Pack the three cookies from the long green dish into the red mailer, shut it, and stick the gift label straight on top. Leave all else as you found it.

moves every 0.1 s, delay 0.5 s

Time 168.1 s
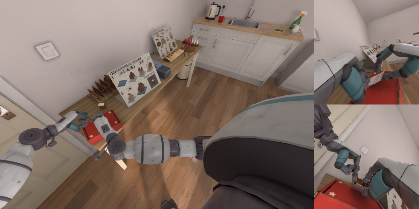C549 R414653354452560564470420552015t521540654i530576654m505576654e564648309 L394654354547580538482550415000t529445600i526439654m508446593e367610202

L500502500
hold
hold
Rt500500499
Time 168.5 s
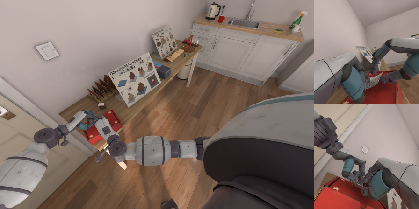C549 R415656352452560564470420552015t521540654i530576654m505576654e565648308 L402660360549577541480556419000t529445600i526439654m508446593e374618207

hold
L500499500
R501499501
hold
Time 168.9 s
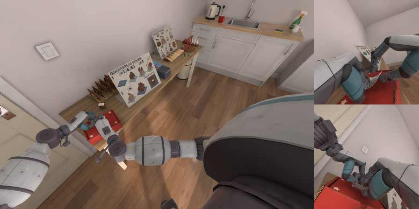C549 R415656352452560564470420552015t521540654i530576654m505576654e565648308 L403661360549577541480556419000t529445600i526439654m508446593e375619208

R500500500
hold
hold
Rt500500501
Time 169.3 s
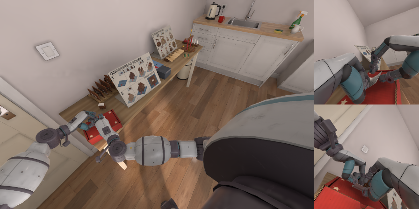C549 R415656352452560564470420552015t521540653i530576654m505576654e565648308 L403661360549577541480556419000t529445600i526439654m508446593e375619207

hold
L501504500
Rt501500500 L501508500
L500511500
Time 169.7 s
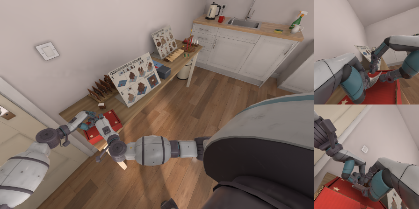C549 R415656352452560564470420552015t521540653i530576654m505576654e565648308 L403661360549577541480556419000t529445600i526439654m508446593e374619207

R500500500 L500513500i500502499
L501514501
L501514501499500500500
Li500507498
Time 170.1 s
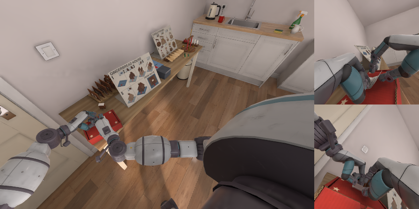C549 R415656352452560564470420552015t521540654i530576654m505576654e565648309 L403662360549577541480556419000t529445600i526439654m508446593e375619208

Li501509497
L501513503
Li500505498
L501512502i500506498
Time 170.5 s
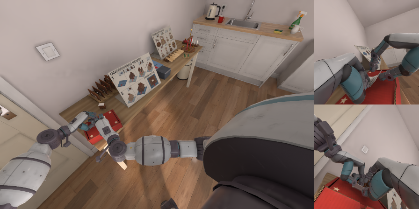C549 R415656353452560564470420552015t522540653i530576654m505576654e564648309 L402663361549576542480557420000t529445600i526436655m508446593e376621209

hold
hold
Li501508497
Li501509497
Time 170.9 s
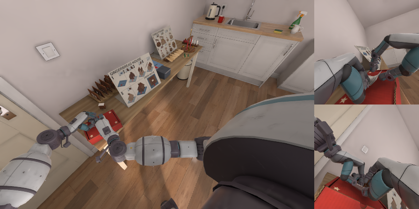C549 R415656353452560564470420552015t522540653i530576654m505576654e565648309 L402662361550576543481557420000t529445600i526437655m508446593e376621208

R499500503497500497500 Li501509497
R498500503493500495500
R498499502491500493500 Li501510496
R499500501490500493500 Li501510496
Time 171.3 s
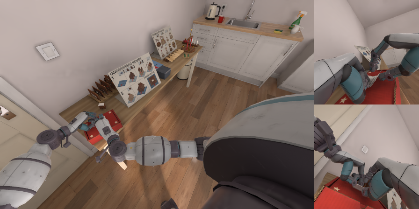C549 R415655353452560564470420552015t522540653i530576654m505576654e565648309 L403662361550576542481557420000t529445600i525437655m508446593e376621208

R500499501491500493500 Li502511496
R500500500492500494500e495497508 Li502511496
R500500499494500495500
R501501498496500497500 Li502512496
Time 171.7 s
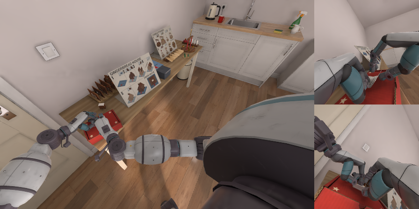C549 R415656353455566560466425557015t522540653i530576654m505576654e564648310 L403662361550576542480557420000t529445600i525438654m508446593e376621208

R502501497
R503501496 Li501512495
R503500496 Li501511496
R503501497 Li501510496
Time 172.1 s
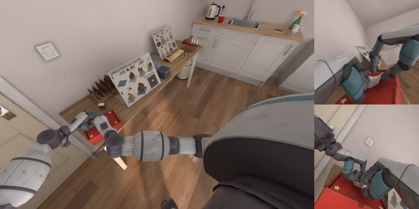C549 R415656352461576552460436565015t522540653i530576654m505576654e562647312 L403662361550576542481557420000t529445600i526438654m508446593e376621208

R502501497
R502501497
Li501509497
hold
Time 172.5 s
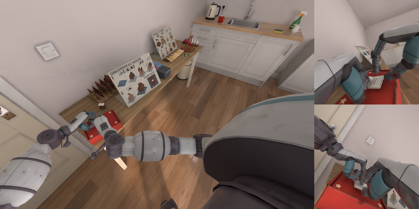C549 R417656350463578550459438567015t522540653i530576654m505576654e563647312 L403662361550576542481557420000t529446600i526440654m508446593e376621208

R499501501
Li502510496
Li502511496
Li501510496
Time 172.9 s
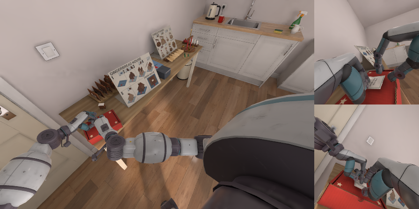C549 R418656348463578550459438567015t522540653i530576654m505576654e564647310 L403662361550576542480557420000t529446600i526440654m508446593e376621208

R498501502
R498502503
Li502511496
hold
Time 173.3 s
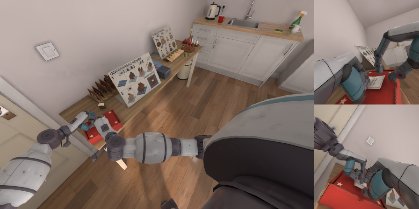C549 R418656348463578550459438567015t522540653i530576654m505576654e564647310 L403662361550576542480557420000t529446600i526439654m508446593e376621208

hold
R504500492t500504500i500497500m500497500 Li501510496
R509500482t500506500i500495500m500496500e509502493 L500512499
R510504477502499501500m500496500e513503490 L500510499
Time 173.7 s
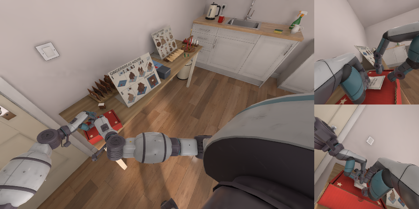C549 R418656348463578550459438567015t522540653i530576654m505576654e564647310 L403662361550576542480557420000t529446600i526440654m508446593e376621208

R509509479505499502500t500505500i500495500m500495500e514503488 L500506500i501509497
R506517482509498504500t500505500i500495500m500495500e515504486 L500503500
R502521486512497507500t499505500i500495500m500495500e514503486 L500499500i501509497
R501525487513497507500t499504500i500495500m500495500e511502488 L499496500i501509496
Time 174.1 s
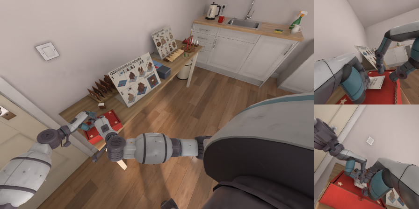C549 R420656346463578550459438567012t522542653i530574655m505575654e565648310 L403662361550576542480557420000t529446600i526440654m508446593e376621208

R501524489512497506500t500503499i500498499m500499500 L498494502
R499522494508497504500t501508497i500494498m501498499 L496495505i500501499
R498520500t501510497i500493498m501497499 L495499507i499494503
R496514504501500501500t500505499i500496499m500498500 L496501507i499492503
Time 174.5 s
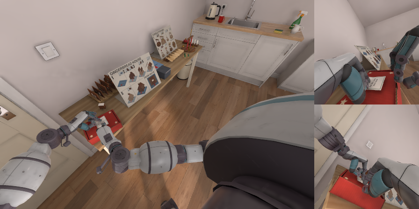C549 R423660337458571556460430559000t522548654i530568655m505569654e571649304 L403662361549576542480556420000t529446600i526441653m508446593e376620208

R495509506t500503499 L497503505
R496505504i500497499m500501500
Rt501503499 Li500502500
Rt501504499
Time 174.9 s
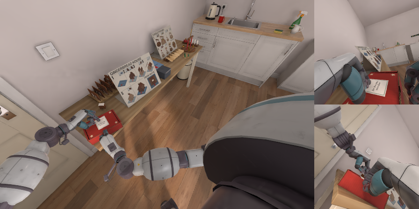C549 R422668334451559564464419547000t521552653i530566655m506565654e574650301 L402659362549577541480556420000t529446600i527448650m508446593e374619209

Li500502500
Rm500499500 Li500498501
hold
R501502499 L500502500
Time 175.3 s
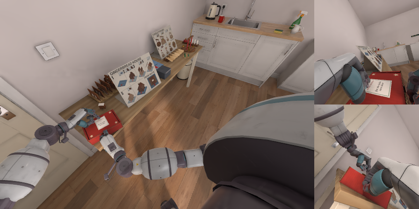C549 R421671336451558565465419546000t521551653i530566655m506564654e572650301 L401660364549577541480556420000t529445600i526441653m508446593e375619211

R502502498t500503499
hold
hold
L500502500
hold
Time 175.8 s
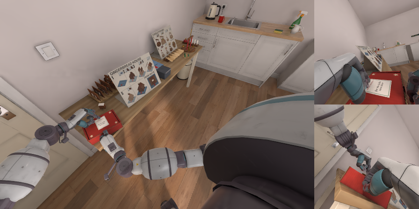C549 R421671336451558564465419546000t521551653i530566655m506564654e572650301 L400660364549577541480556420000t529446600i526440654m508446593e375619211

hold
hold
hold
hold
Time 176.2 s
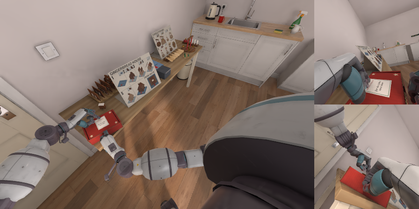C549 R421671336451558564465419546000t521551653i530565655m506564654e573650300 L400660364549577541480556420000t529445600i526440654m508446593e375619211

Ri500498499
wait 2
Ri499497499
hold
R499500501 L500503500
R498500502i500497499 L499506501
R498501503 L499507501
R498501503 L499507501
L499506501i499501500
L500506500
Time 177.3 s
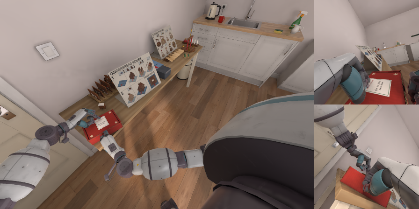C549 R421672336451558564465419547000t521551653i530566655m506564654e573650300 L400660364549577541480556419000t529445600i526440654m508446593e375619211

L502506498
R499500501 L504506495i500502499
L508505491i500503499
L510505488e497499488
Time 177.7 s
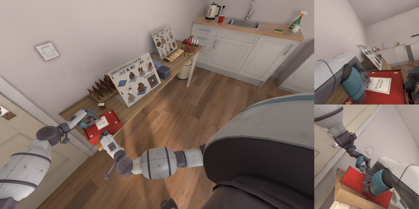C549 R420672337451558564465419546000t521551653i530566655m506564654e572650301 L400662364549576541480556420000t529445600i526439654m508446593e376620212

L511505486
L511505486i501505498
L512504486
L512504486
